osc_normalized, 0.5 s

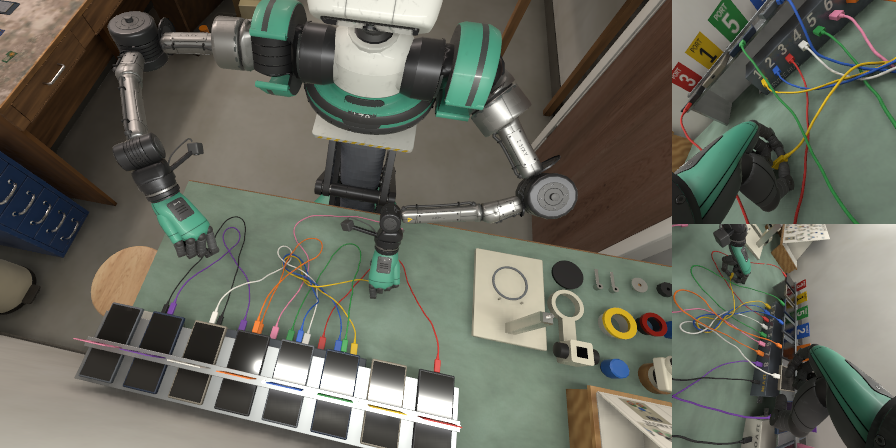R 483 -287 235, 35 -16 -92, 42 91 1, 15, tips 17 26 106, 18 68 108, 6 43 74, -10 40 66, -22 39 60. L 415 110 -5, 3 6 -100, -100 -5 -3, 0, tips 18 -38 105, 19 -56 106, 7 -45 63, -10 -42 57, -22 -41 52. Base. Camera 671 56 909, -41 -9 -91, -20 98 0

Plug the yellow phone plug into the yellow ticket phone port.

[0.000, 0.000, 0.000, 0.000, 0.000, 0.000, 0.69, 0.000, 0.000, 0.000, 0.000, 0.000, 0.000, 0.000, 0.000, 0.000, 0.000, 0.000, 0.000, 0.000, 0.000, 0.000, 0.018, 0.030, 0.066, 0.000, 0.000, 0.000, 1.00, 0.000, 0.000, 0.000, 0.000, 0.000, 0.000, 0.000, 0.000, 0.000, 0.000, 0.000, 0.000, 0.000, 0.000, 0.000, 0.000, 0.000, 0.000]
